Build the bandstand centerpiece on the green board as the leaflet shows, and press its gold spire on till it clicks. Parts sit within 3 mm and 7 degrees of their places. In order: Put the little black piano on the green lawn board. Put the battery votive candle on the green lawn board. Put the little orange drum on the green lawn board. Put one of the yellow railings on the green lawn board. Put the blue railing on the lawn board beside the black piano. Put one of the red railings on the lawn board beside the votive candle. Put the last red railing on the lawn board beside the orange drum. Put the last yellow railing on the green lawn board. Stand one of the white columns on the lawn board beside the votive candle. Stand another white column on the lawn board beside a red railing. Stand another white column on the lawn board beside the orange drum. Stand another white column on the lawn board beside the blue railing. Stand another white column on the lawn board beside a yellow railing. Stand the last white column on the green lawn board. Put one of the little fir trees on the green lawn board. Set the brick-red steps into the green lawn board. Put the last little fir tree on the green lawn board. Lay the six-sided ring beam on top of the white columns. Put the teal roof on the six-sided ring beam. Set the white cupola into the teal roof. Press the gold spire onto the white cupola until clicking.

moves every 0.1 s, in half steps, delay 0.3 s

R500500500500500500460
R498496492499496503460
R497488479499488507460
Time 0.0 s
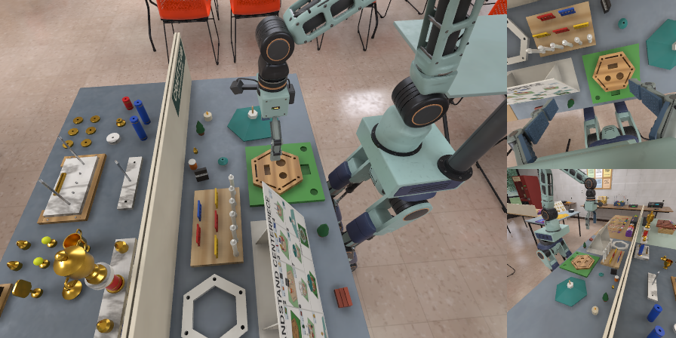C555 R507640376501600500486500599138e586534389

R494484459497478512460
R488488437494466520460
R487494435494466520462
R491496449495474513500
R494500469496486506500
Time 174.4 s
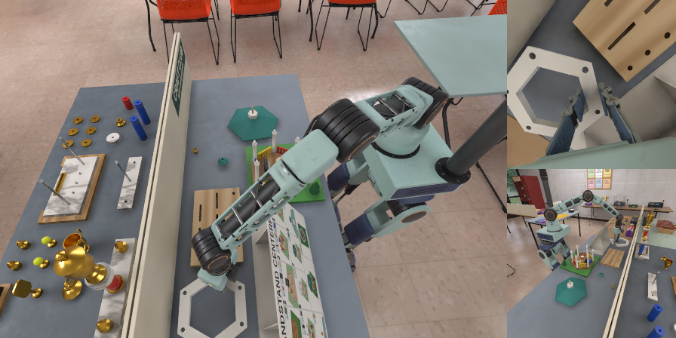C555 R474704299501600501542499591028e538591336

R496434613
R497454623
R497472628
R497484632
R496490635
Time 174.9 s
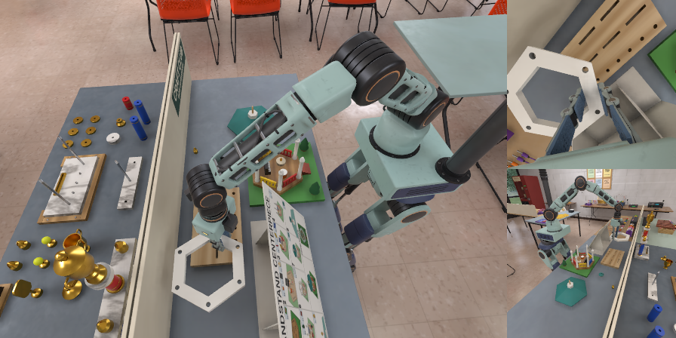C555 R473682320501600500542499591028e544568350

R498492634
R504492633
R512492632
R525490630
R536490625
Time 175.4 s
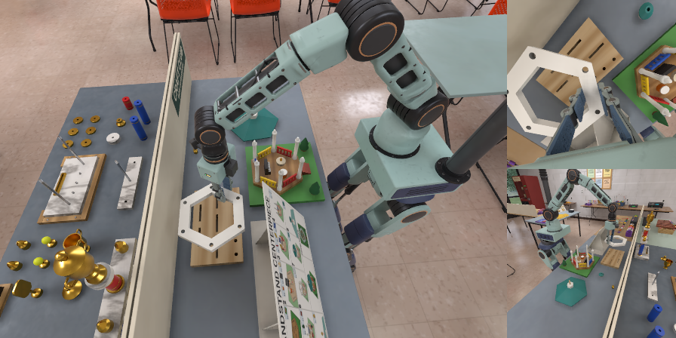C555 R473677359501600500542499591028e545558367

R553488619
R568488609
R587488598
R600488583
R611490573
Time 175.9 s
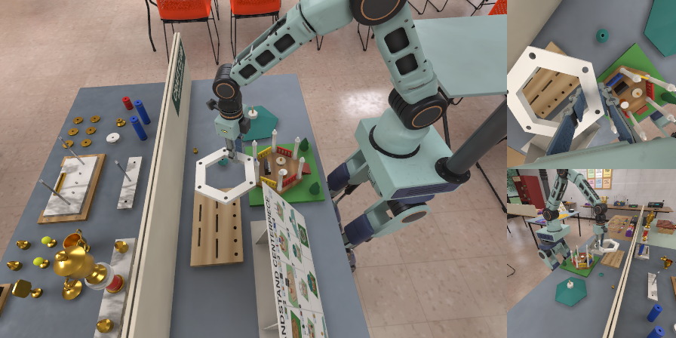C555 R483674393501600500542500591028e550550382

R613494565
R611502560501502497500
R601512553
R570524535
R541530520
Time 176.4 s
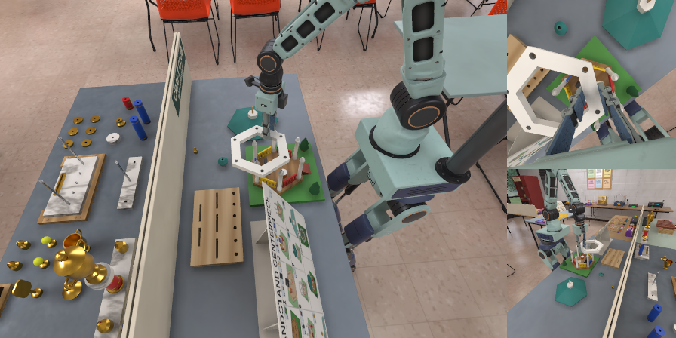C555 R512672414501600500542500591028e568540392

R515520508
hold
hold
hold
R500500500498500501500
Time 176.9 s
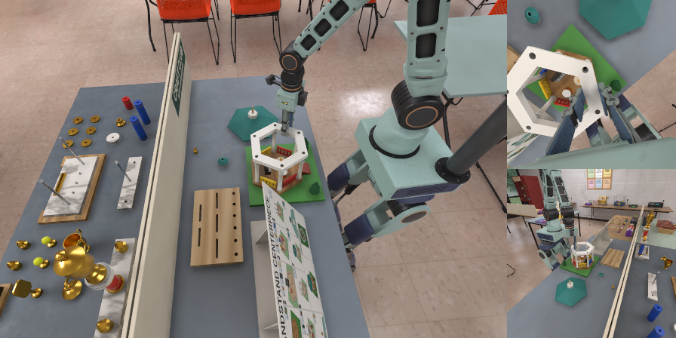C555 R525677421502600500543499590028e573538395

R500502500
R499506498
R499510498
R500512500
R500512500
R500514500
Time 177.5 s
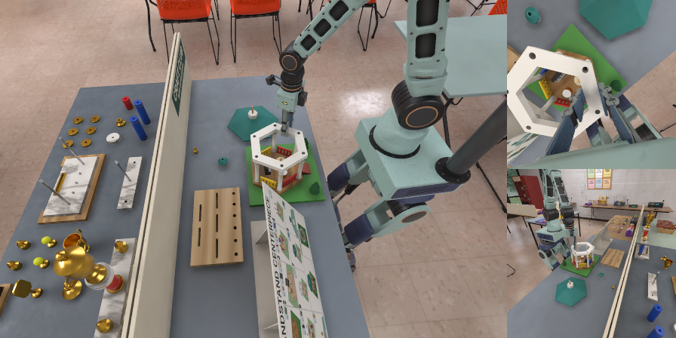C555 R525678421502600500543500590028e573538395

R500516500
R500512500
R500506500
hold
hold
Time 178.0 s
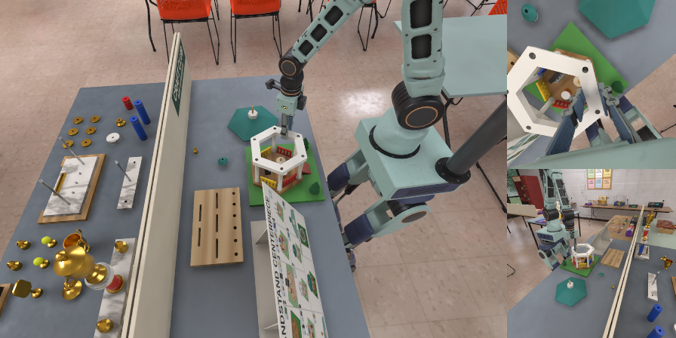C555 R525682421502600500543499590028e569540396

hold
R500502500500500500510
hold
hold
hold
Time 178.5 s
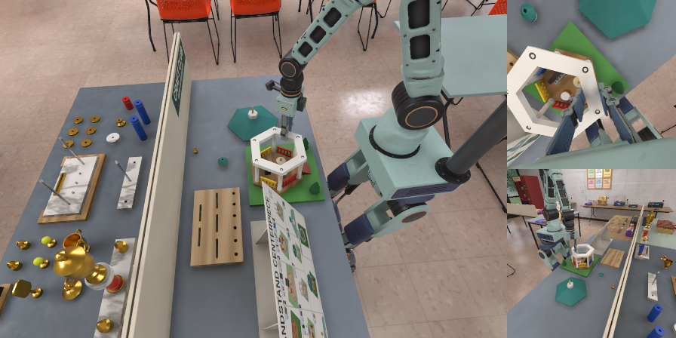C555 R525682421501600500543500590028e568540396

R500498500
R500484500
R500466500500498500515
R486460522500494500500
R467466556500486500500
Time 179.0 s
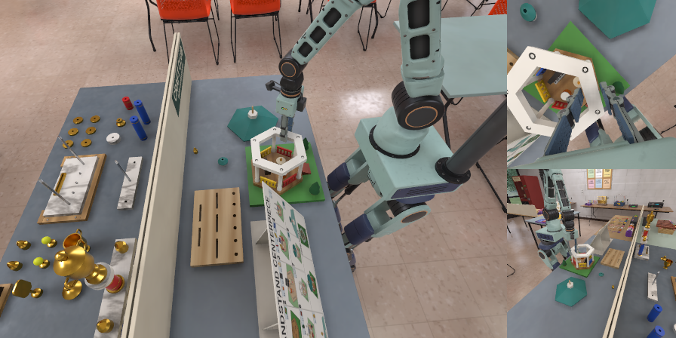C555 R525682421502600500543500590039e568540396

R451480583499476498500
R442490597500470500500
R437496604500466500500
R436500606501462502500
R437506604501462502500
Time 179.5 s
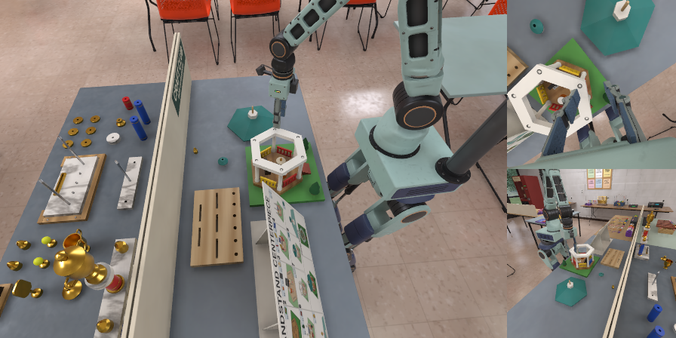C555 R519674431502600499533500594054e569540399

R438510603501462502500
R443524594501466502500
R449538584503472501500
R464542559503480501500
R481540529502488504500
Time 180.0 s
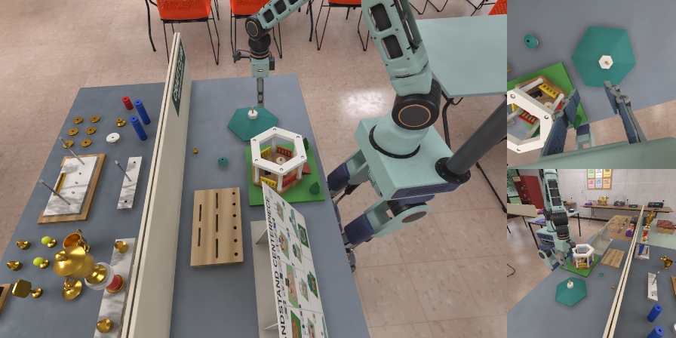C555 R502675459502600499499501600054e554551415

R494528510502494504500
R498512501
hold
hold
R500520500
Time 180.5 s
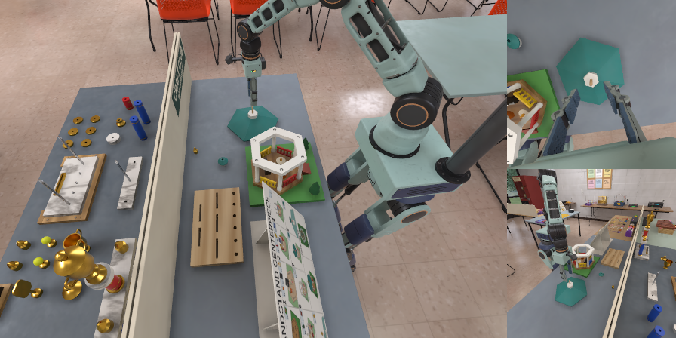C555 R494685473501600499482501598054e546563426

R500546500
R499570498
R499582498
R500572500
R500554500e478530506
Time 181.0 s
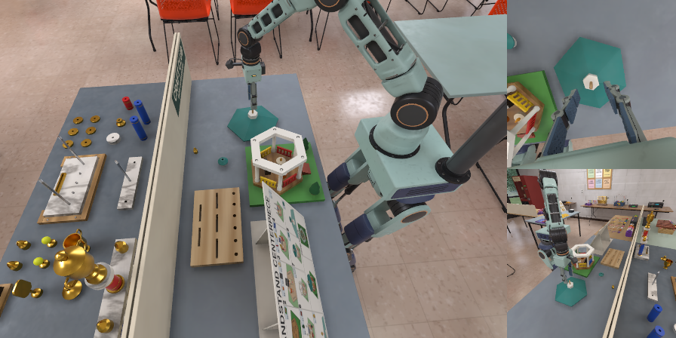C555 R494692473501600500482501598054e545565427

R500528500
hold
hold
R500498500500500500473
hold
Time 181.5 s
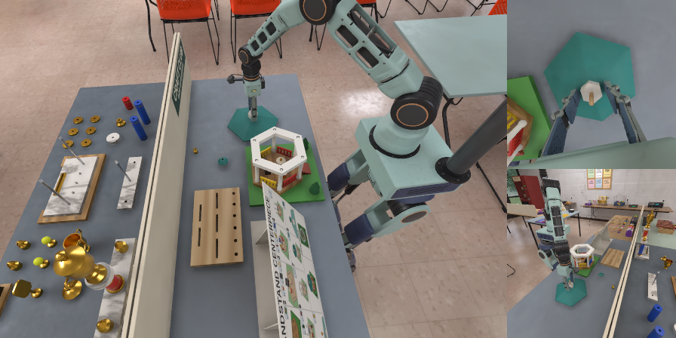C555 R494706473501600500482501598054e539574430

hold
hold
hold
hold
hold
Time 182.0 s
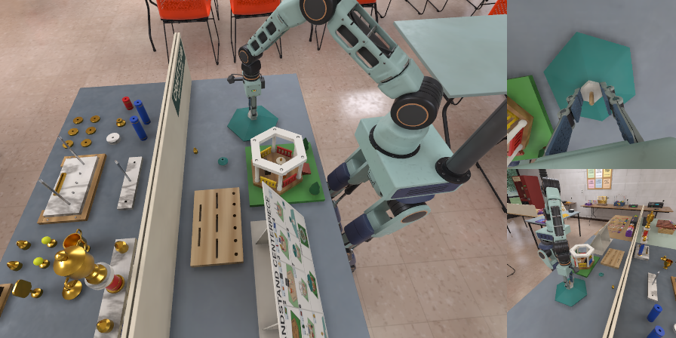C555 R494706473501600500482501598037e539574430

hold
R500490500
R500474500
R500442500500498500500
R501414497500494500500
R501390497500490500500
R503378492500488500500
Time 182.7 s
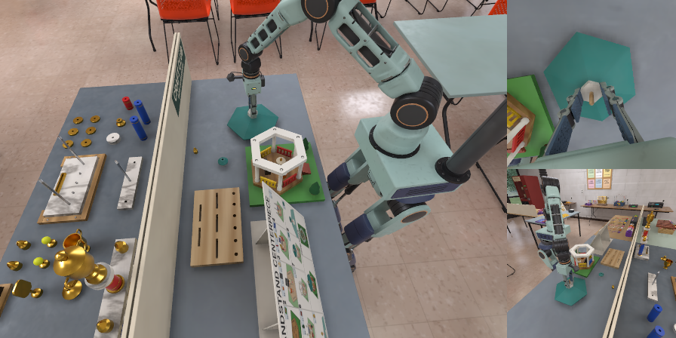C555 R494702473501600499482501598037e540572429

R507376479500486500500
R514382460500484500500
R521398437500484500500
R528416415499484498500
R533446398499484498500
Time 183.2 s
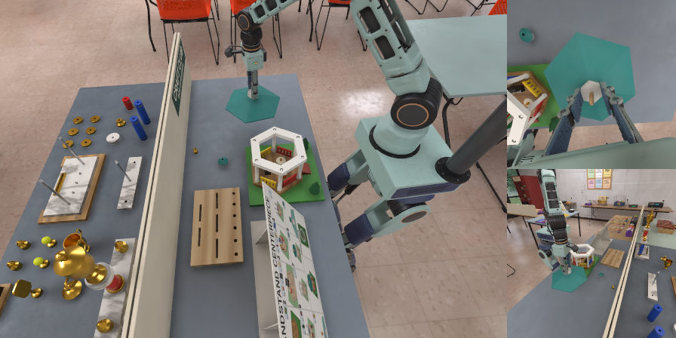C555 R495672469500600500471500596037e551557422

R537470387499484498500
R539494382499484498500
R539508379499484498500
R539514379497484499500
R539516382497486499500
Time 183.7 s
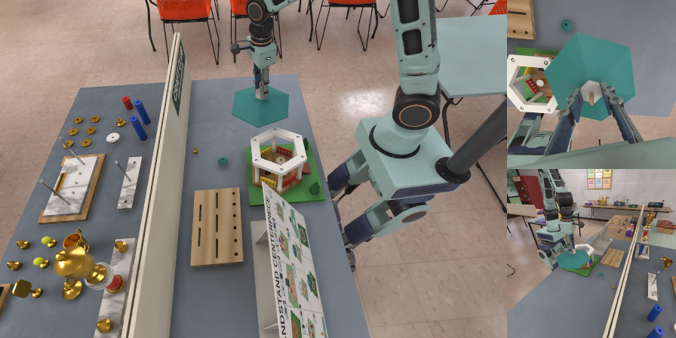C555 R503656444501600501457500590037e567542407

R538518389499488498500
R535520401499490498500
R524518426497494499500
R515516453497496499500
R507510479
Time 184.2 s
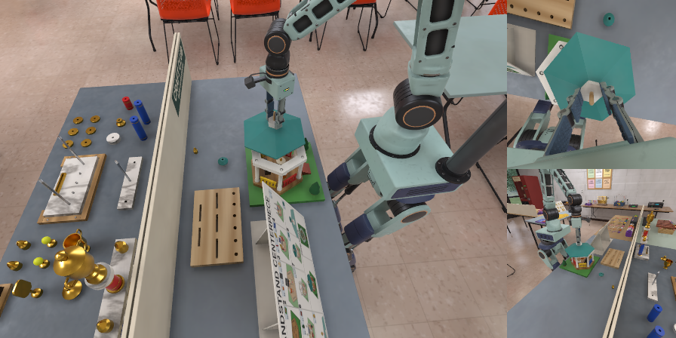C555 R513660415501600501446500584037e580536396

hold
hold
hold
R497502499
R499508498
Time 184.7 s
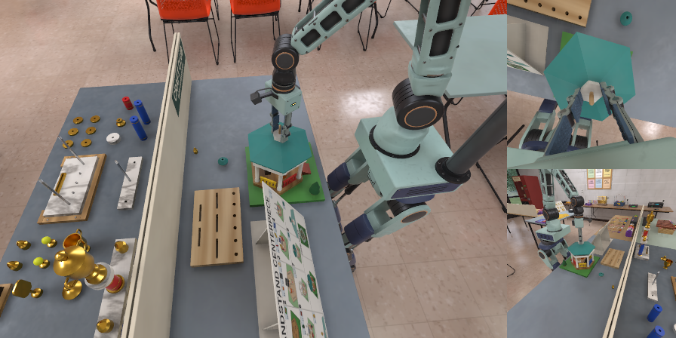C555 R517664403501600500443501582037e582535393

R499510498
R500510500
R500508500
R500508500
R500506500
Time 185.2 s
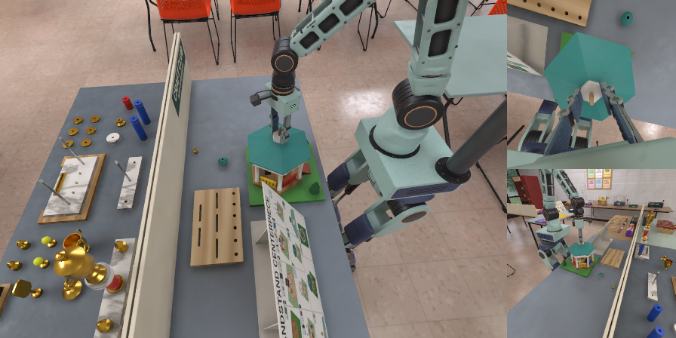C555 R517665403501600500443501582037e580535393

R500504500
hold
hold
hold
R502500499500500500510
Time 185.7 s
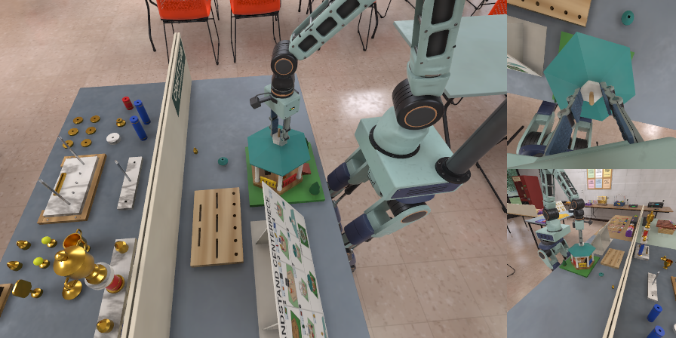C555 R516667403501600500443501582037e578536394

hold
hold
hold
R500498500
R500488500
R500474500
